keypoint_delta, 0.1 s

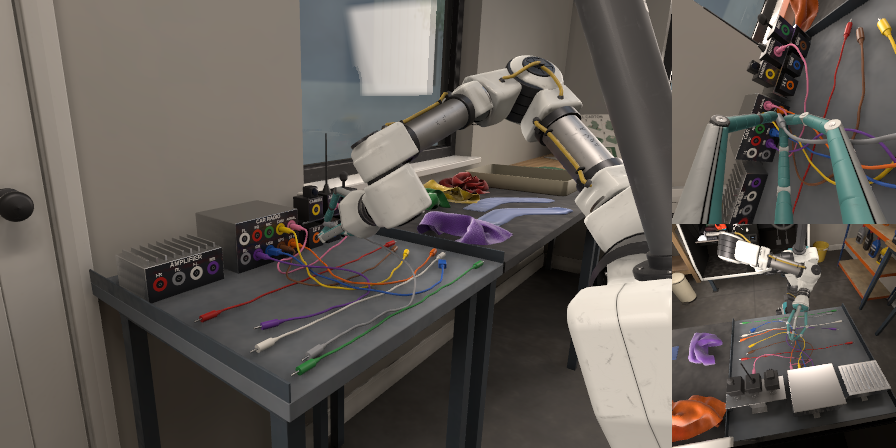R -14 254 913, -37 39 84, 16 92 -36, 5, tips 0 -18 199, 4 3 199, -4 2 199. Base. Camera 357, 0 26 97, 100 0 0

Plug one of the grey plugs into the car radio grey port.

R461514497458492480463500480t500512496i484490492m516491492 B500500500
